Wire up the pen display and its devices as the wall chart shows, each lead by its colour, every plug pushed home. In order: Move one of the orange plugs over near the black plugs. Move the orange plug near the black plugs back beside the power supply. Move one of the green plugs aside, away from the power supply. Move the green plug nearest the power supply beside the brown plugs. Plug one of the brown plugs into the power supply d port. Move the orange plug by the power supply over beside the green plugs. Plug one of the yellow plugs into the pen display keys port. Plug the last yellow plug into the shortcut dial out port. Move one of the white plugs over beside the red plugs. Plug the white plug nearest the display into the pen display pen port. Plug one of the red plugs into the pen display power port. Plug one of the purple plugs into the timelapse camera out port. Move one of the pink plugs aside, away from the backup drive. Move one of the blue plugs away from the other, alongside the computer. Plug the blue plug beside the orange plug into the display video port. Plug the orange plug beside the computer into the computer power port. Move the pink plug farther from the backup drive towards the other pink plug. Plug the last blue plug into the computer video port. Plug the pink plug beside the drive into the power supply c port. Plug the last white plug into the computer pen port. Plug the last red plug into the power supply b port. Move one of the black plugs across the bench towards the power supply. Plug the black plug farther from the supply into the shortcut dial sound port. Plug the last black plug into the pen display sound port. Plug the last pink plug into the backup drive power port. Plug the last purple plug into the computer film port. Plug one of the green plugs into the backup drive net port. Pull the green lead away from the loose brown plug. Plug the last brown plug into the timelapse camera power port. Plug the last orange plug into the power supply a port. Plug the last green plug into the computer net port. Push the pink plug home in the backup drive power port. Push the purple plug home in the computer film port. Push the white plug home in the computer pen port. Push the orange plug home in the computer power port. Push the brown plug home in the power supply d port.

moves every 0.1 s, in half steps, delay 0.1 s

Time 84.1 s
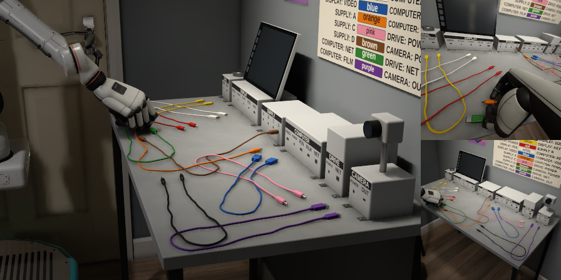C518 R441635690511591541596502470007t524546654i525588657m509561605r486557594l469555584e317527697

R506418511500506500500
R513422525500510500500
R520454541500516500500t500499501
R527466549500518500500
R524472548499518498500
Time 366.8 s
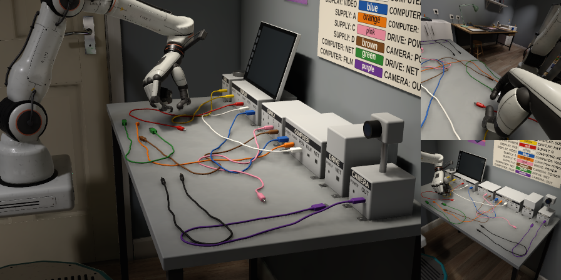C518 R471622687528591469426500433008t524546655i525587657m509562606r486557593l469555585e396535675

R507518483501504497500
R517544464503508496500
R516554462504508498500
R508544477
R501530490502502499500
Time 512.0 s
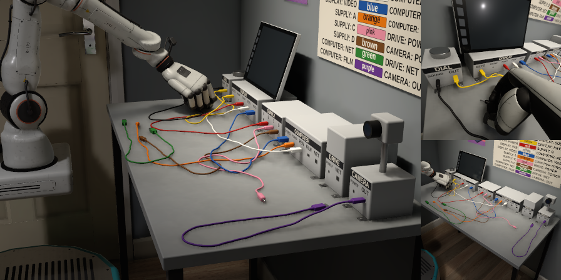C518 R491635746521591536584502445000t525554653i526579656m509561597r486557586l470557578e370528690

R499494498500502500500m500500496r500501496l500501497
R499470494500512500500m500500496r500501496l500501497
R499450489500520500500t502516493i504483490m500501496l500501497
R499460485500528500500t502514494i503485491r499501497
R499476482500534500500t502516493i504483490m500502498r499502498l500501499
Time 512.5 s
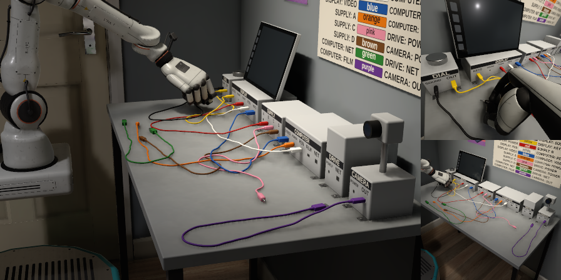C518 R491629744525591534577502437000t525554653i526579656m509562590r486558581l469559573e368528689

R501488481500534500500t502518491i504481488
R503488480500534500500i504480488r500502499
R504490478500534500500
R505490475499534498500
R505490475497534499500i503480487
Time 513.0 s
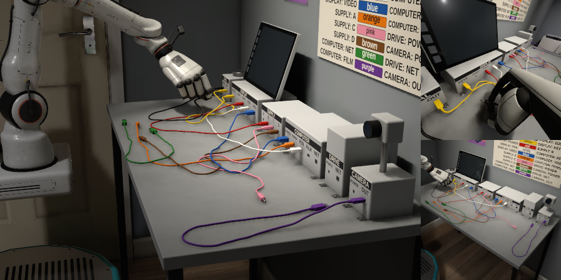C518 R492625738535590525553502415000t525554653i527579657m509564589r486561579l469559572e372529693

R506492474498534501500
R507490476498534501500
R507492476497534499500
R506492477497532499500
R504494482498526501500
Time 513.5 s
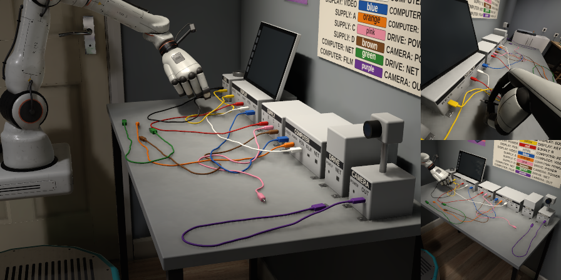C518 R494623731541590511524501403000t524554653i527579657m509564589r486561579l469559572e379531698

R503496489
hold
Rt503517492
Rt502513494i502484490m500501499r499501499l500500499
Rt502508497i502488493m500501498r499502498l500501498
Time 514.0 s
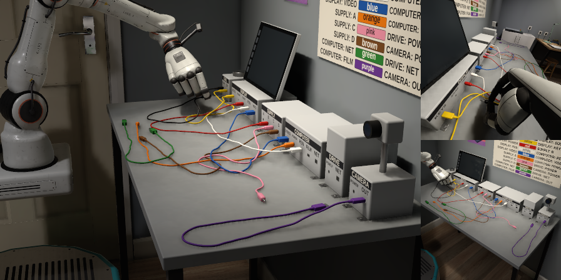C518 R495623729541591507516500401000t524554653i526579657m509564589r486561579l469559572e381531699

Rt502506498i502491494l500501499
R498496496m500499500r500501500l501500500
Rr500500501
hold
hold
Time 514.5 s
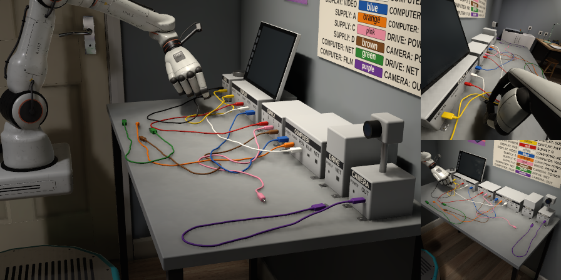C518 R495622729541591507516500401000t525553654i526579656m509564588r486562579l468560571e380531699

R535502506504498498500
R570504512508496498500
R575506512507496501500t501509496i503489493m500500501l501500501
R556504511504496500500t501511495i503487492
R538506507504498498500t501513494i503485490r500499500
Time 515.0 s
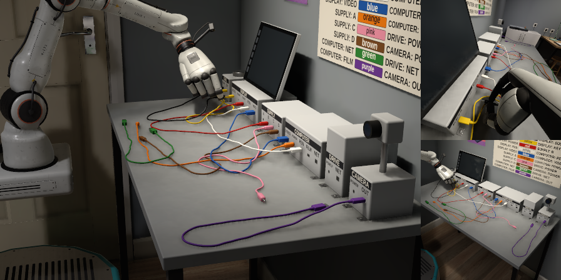C518 R509624732541590512518504402000t525554653i527579656m509564588r485562579l469560572e390535703

R525510505t501515493i502483489
R513512502t502517492i503481488
R504512500t502513494i501484490r500501499
R499506498t501508497i499488493m500501498r500501498l500500499
Rt501506498i500490494m500501499r500501499
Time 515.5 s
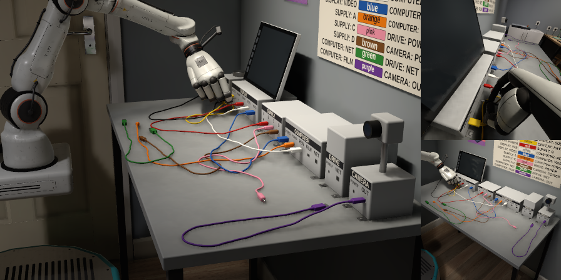C518 R513627733542590513519505402000t525554653i529579657m509564588r486562579l469560572e393537705

R499498498i499490494
Rm500500501l501500501
hold
R504498498499502503500
R506498499499506507500
hold
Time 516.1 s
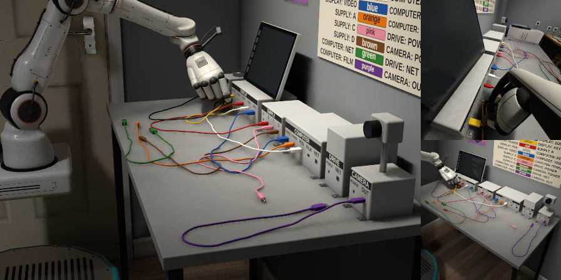C518 R514627733540591512518505402000t525553654i526579656m509565588r486562579l469560572e395538706

Rt501508497r500499500
R499496498t501509496i502490495
Ri502491495
hold
R500498500
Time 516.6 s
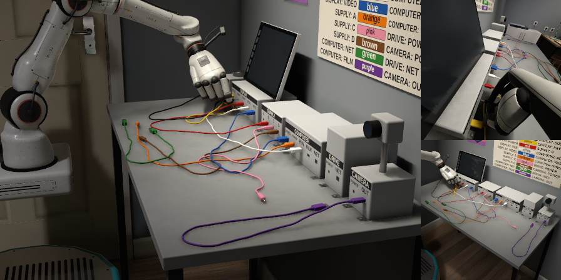C518 R514627733539591511516505401000t525553653i526579657m509565588r486561579l469560572e395539706

hold
R503498501
R507500501
R507500501
R506498499
